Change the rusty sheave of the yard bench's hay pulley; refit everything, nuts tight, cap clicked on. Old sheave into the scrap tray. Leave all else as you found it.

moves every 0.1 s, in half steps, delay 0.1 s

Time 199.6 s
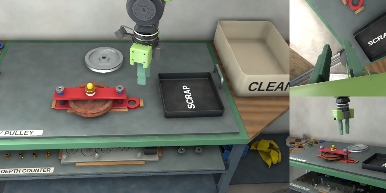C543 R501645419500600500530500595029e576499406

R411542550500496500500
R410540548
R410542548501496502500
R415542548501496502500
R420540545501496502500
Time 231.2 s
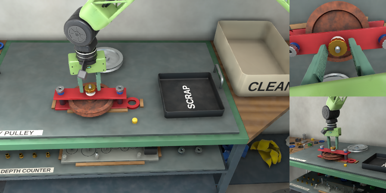C543 R461675440500600500400500493046e545534420

R500500500500582500500
R500500500500582500500
R500500500500584500500
R500500500500584500500
R500500500500582500500
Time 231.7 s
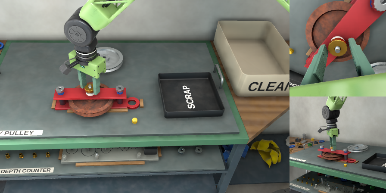C543 R461675440500600500425500566046e545534420

R500500500500582500500
R500500500500584500500
R500500500500584500500
R500500500500582500500
R500500500498580501500
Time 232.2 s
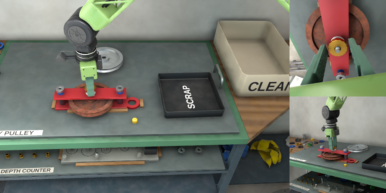C543 R461675440500600500493500600046e545534419

R500500500498580501500
R501500502500582500500
R500500500500584500500
R500500500500584500500
R500500500500582500500
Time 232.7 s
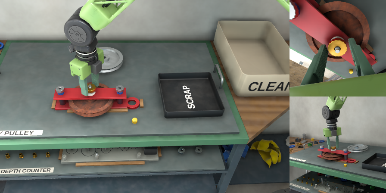C543 R461675440500600500564500577046e545534420

R500500500500582500500
R500500500500584500500
R500500500500584500500
R500502500500584500500
R500500500498582501500
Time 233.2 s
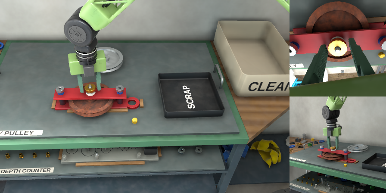C543 R461675440500600500600500509046e545534420

R500500500498582501500
R500500500500584500500
R500500500500584500500
R500500500500584500500
R500500500500582500500
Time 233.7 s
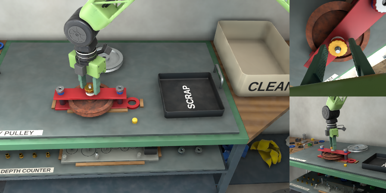C543 R461675440500600500577500436046e545534420

R499500498500582500500
R500500500500582500500
R500500500500582500500
R500500500500562500500
R500500500500530500500
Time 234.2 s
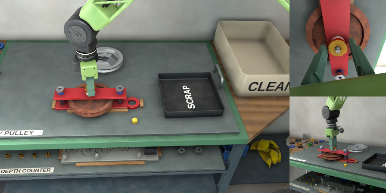C543 R461675440500600500512500401046e545534420

hold
hold
R502500499500500500460
R502500499500500500460
R500500500500498500460
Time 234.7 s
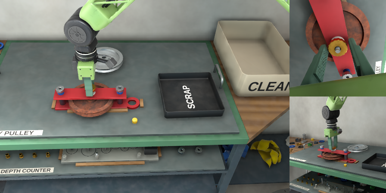C543 R462675440500600500505500400037e545534420

R500500500500498500490
R500500500500500500490
R500500500500500500490
R500500500500482500500
R500500500500450500500
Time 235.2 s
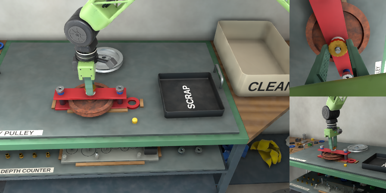C543 R462675440500600500507500400036e545534420

R500498500500428500500
R500498500500420500500
R500498500500418500500
R500498500500416500500
R500498500500416500500
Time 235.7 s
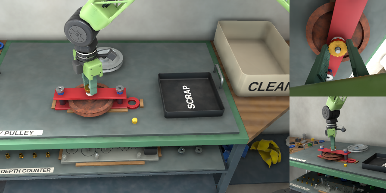C543 R462675440500600500569500427036e545534420

R500498500500416500500
R500498500500416500500
R500498500500416500500
R500498500500418500500
R500498500500418500500
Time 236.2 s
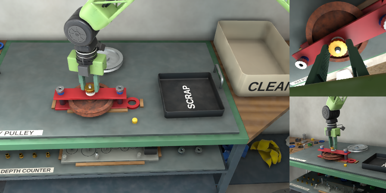C543 R461675440500600500600500497036e545534420

R502498499500416500500
R502498499500416500500
R502498499500416500500
R502498499500416500500
R502498499500416500500
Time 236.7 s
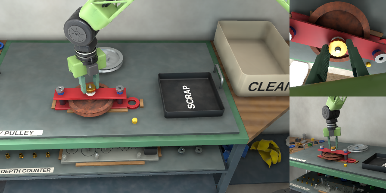C543 R461675440500600500573500569036e545534420

R502498499500416500500
R502498499500418500500
R502498499500418500500
R502498499500418500500
R503498501500420500500
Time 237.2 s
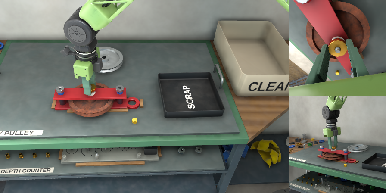C543 R461675440500600500504500600036e545534420

R503498501500418500500
R503498501500416500500
R503498501500416500500
R503498501502418499500
R503498501502418499500
